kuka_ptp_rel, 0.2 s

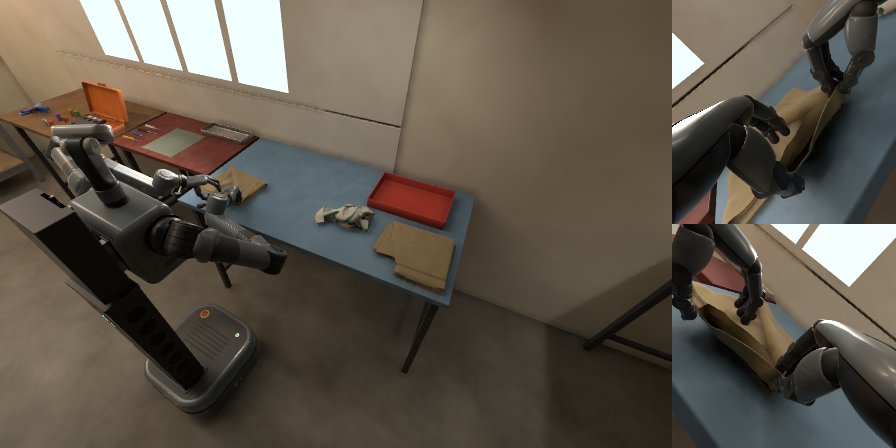R joints 36 43 -69 128 -8 -65 70, 483 46 46, 36 18 -91, 82 41 40, 0, tips 16 38 123, 24 55 126, 6 53 126, -13 47 121. L joints 51 99 -90 139 -19 -30 104, 472 175 46, 32 -13 -94, -86 37 -35, 56, tips 17 -10 123, 27 -83 125, 6 -82 124, -16 -83 121. Torso joints 556. Base. Camera -220 -906 965, 62 35 -70, 50 -87 1

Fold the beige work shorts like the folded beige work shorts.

L: PTP_REL {A1 3.61, A2 1.28, A3 -1.79, A4 2.78, A5 10.92, A6 -0.77, A7 -8.52}
L: GRIP(56.0)
